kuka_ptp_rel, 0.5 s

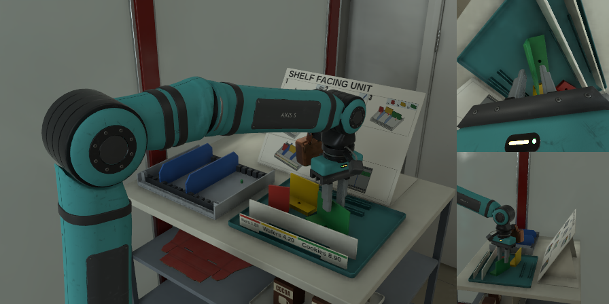R joints 6 0 104 0 75 -79, 652 -58 73, 0 0 -100, -96 28 0, 28. Camera -188 -601 658, 62 66 -42, 72 -69 -2

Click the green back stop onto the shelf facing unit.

PTP_REL {A1 -0.06, A2 0.15, A3 0.67, A4 -0.01, A5 -0.80, A6 0.07}
